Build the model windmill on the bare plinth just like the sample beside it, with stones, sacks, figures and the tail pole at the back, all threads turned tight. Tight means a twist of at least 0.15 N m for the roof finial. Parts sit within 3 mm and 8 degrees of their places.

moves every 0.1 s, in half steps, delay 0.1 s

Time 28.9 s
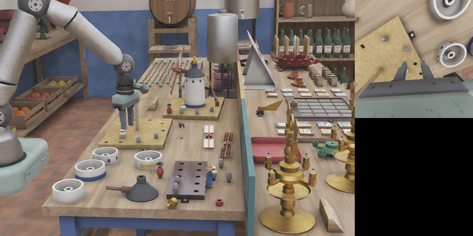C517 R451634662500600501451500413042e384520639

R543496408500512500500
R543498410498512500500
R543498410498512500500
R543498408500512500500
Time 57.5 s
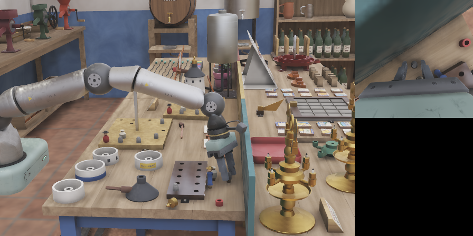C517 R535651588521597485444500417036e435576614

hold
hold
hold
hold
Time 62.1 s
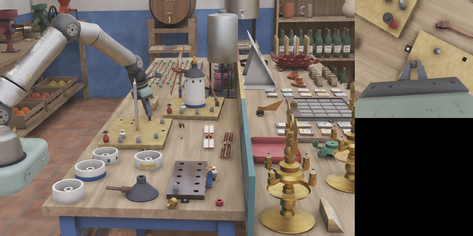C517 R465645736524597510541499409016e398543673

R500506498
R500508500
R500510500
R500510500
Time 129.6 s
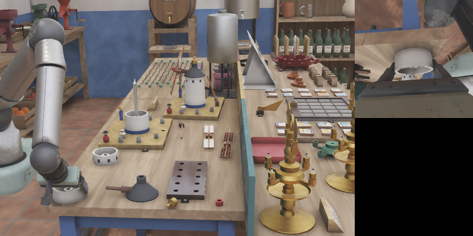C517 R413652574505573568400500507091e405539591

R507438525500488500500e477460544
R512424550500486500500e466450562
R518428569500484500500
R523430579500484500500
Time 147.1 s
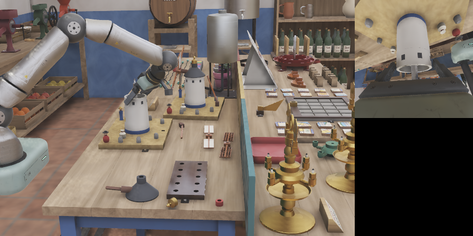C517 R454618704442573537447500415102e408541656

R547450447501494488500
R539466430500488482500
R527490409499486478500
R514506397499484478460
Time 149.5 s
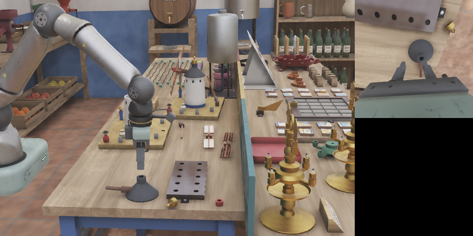C517 R467636576495600503513504401044e403530613

R502518482
R500504498
hold
R500500500
R500508500
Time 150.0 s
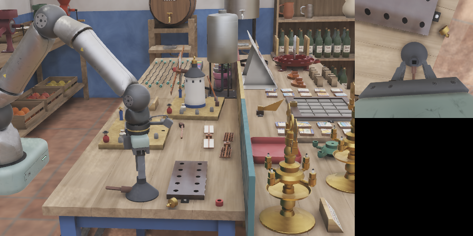C517 R467639572500600500519500402044e403531612

R500522498
R500530498
R500528500498500500500
R500518500
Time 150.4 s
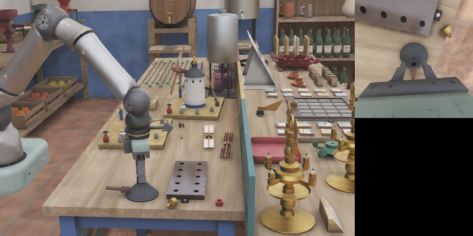C517 R468643572500600500519500402044e405532611

R500508500
hold
R500500500500500500460
R500500500500500500460
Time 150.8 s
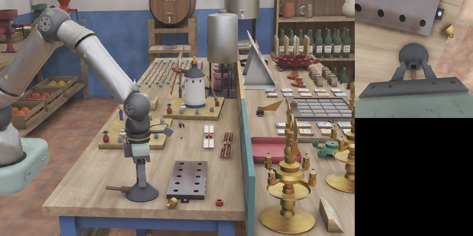C517 R468646572500600499519499402044e406533611

R500500500500500500462
hold
hold
hold
R499470510500502500500
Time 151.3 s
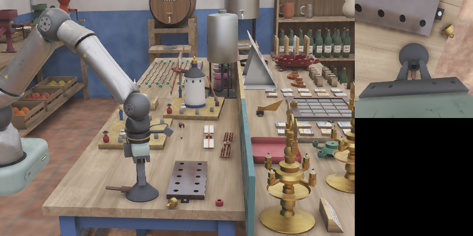C517 R468646572500600500519500402027e406533611

R497440524
R495426546500502500500
R494428566500504500500
R493430580500504500500
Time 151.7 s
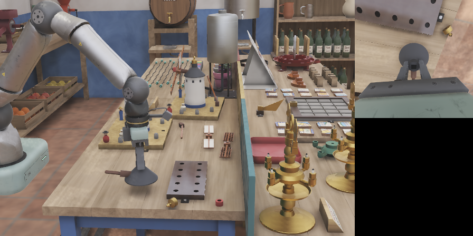C517 R467634579500600500517500401027e400528615

R492432584500504502500
R492438586
R492440588502502500500
R492442588502504500500
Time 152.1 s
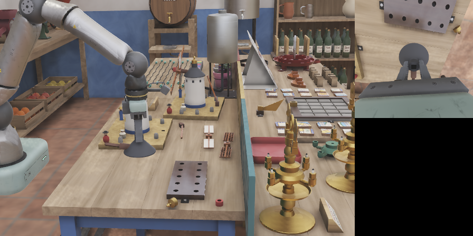C517 R465619598500600499514499401027e390521623

R492444588500504500500
R491446592
R491446592500502500500
R491450592
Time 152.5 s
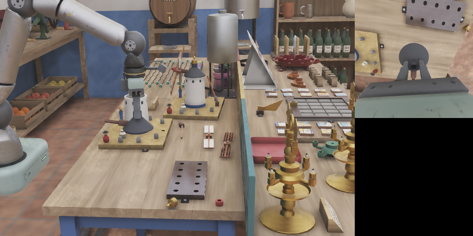C517 R463607617500600499512499401027e380516628

R491452594500504500500
R491452594
R491454596502502500500
R491456596502502500500
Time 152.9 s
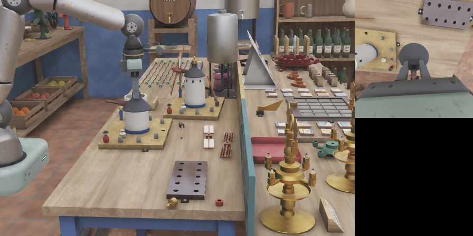C517 R461595641500600499509499400027e373514632

R491458596500502500500
R490462598500504500500
R490464600
R490468602502502500500
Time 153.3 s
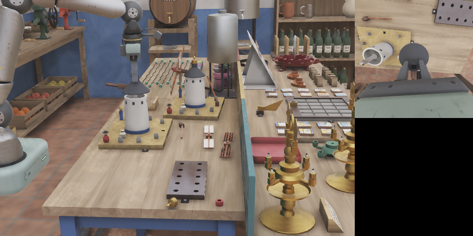C517 R459587659500600499507499400027e372514635

R490472602500504500500
R490476602500504500500
R490482604
R490494604500504500500e518518549
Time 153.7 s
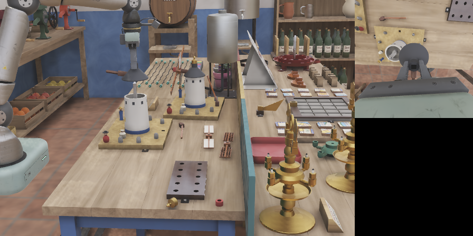C517 R457581682500600499505499400027e375516641

R490506600500506500500
R492522582502504500500
R496532554502504500500
R499522526
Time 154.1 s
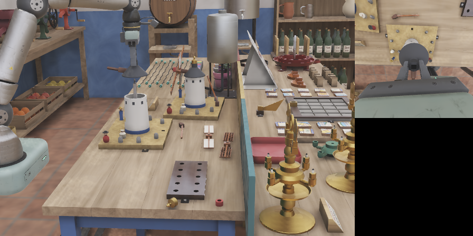C517 R455584701500600499501499400027e379520651

R499506508
hold
hold
hold
R498502498
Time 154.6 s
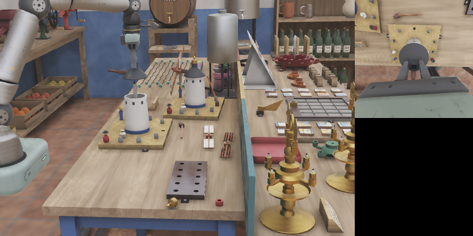C517 R454586704500600500501500400027e380521653

R496504498
R496506498
R498508500
R500510500
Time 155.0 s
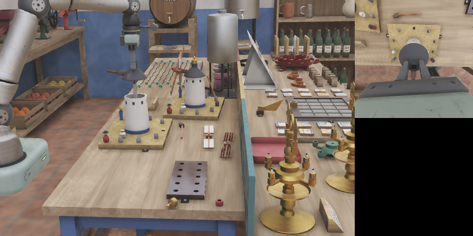C517 R454587703500600500501500400027e379521652

R500510500
R500510500
R500508500
R500508500
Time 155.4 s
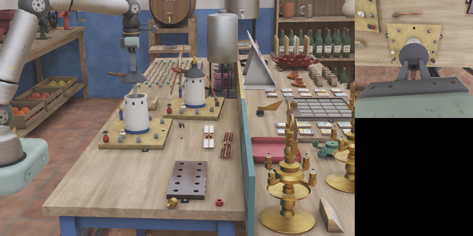C517 R454589703500600500501500400027e379521653

R500510500
R500510500
R500508500
R500508500
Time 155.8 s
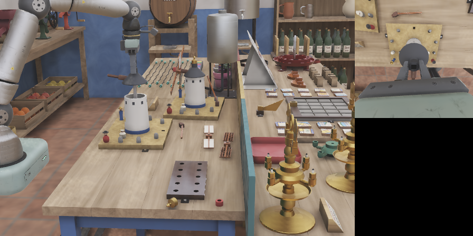C517 R454591703500600500501500400027e380521653

R500510500
R500510500
R500508500
R500504500
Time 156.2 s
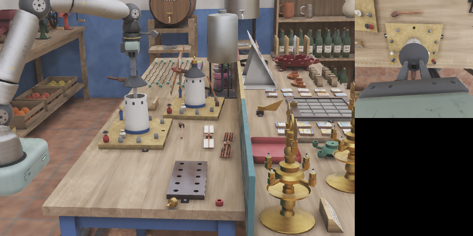C517 R454593703500600500501500400027e380521653

hold
R498500500
hold
R500502500
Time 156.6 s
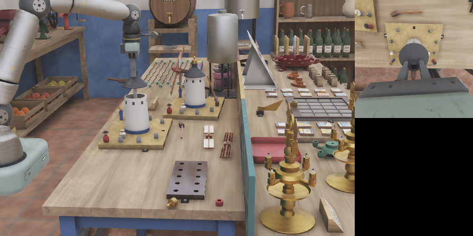C517 R454594703500600500501500400027e380521653

R500516500
R500532500502502500500
R500538500
R500536500
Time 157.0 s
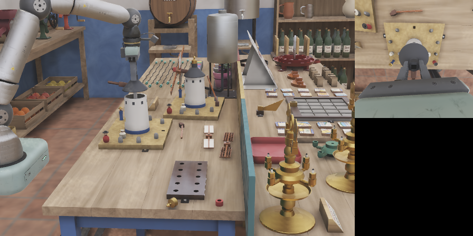C517 R454599703500600501500501400027e380522653

R500530500
R500522500
R500512500
hold
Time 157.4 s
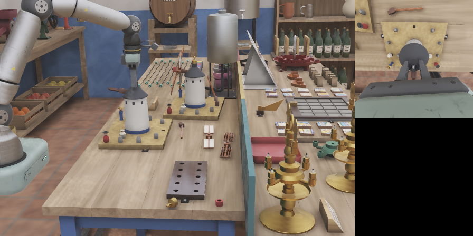C517 R454605703500600500500500400027e381522654

hold
R500500500500500500500
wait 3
R500500500500500500511
hold
hold
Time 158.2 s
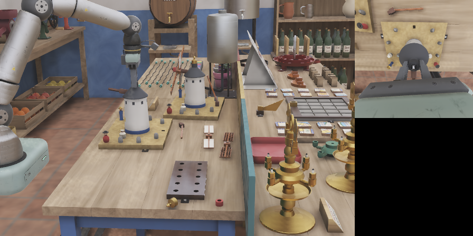C517 R454605703500600500500500400039e381522654

hold
R500488500
R502458498502498500500
R511438489504494497500
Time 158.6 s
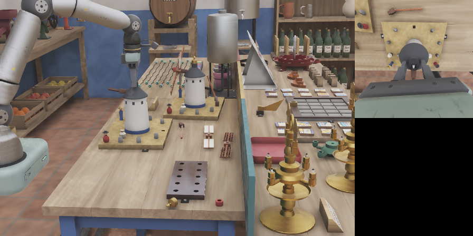C517 R454603703500600500500500400038e381522654

R530438467511486489500
R549454443516480484506
R557472424518480482500
R556488416516480482500
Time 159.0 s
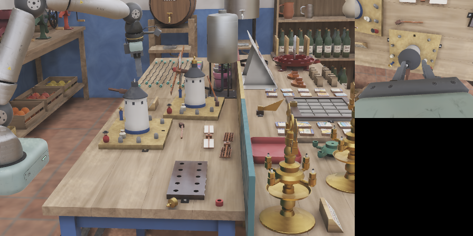C517 R462591694508599510512509401044e379519647

R553500412514482484500
R549508409512484483500
R545514407512484483500
R541518406512484483500
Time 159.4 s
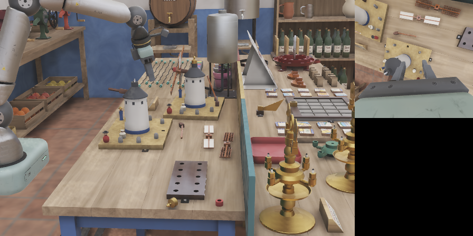C517 R473591675519596523527517405044e377516638

R539522408510486483500
R535524408508486485500
R531526407508486485500
R529530405508488485500
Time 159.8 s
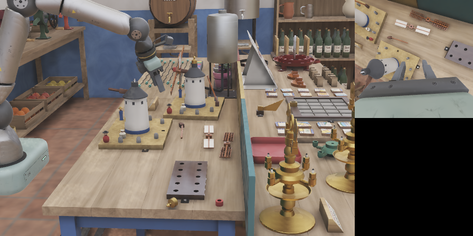C517 R481596654527591532539520410044e379516630

R525532406508488485500
R523532406508488483500
R521534406508488483500
R521534406506488485500
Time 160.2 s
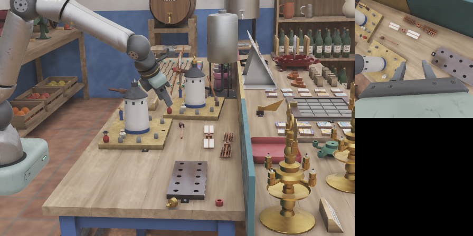C517 R487603633534585541550521416044e383518622

R519538406506490485500
R515538405506490485500e533522456
R511538405506490483500
R511540407506490483500
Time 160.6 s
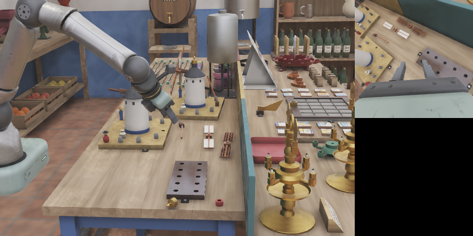C517 R491611612540578548559518421044e391522612

R507540406506490485500
R505540406506490485500
R503542408506492483500
R501542407504492482500
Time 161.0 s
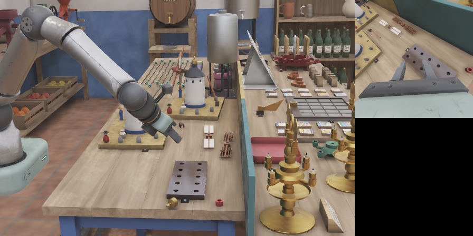C517 R492621589546569555567513427044e399532594

R499542407504492482500
R497544409506492483500
R495546409506492483500
R491546410504492482500e512566431
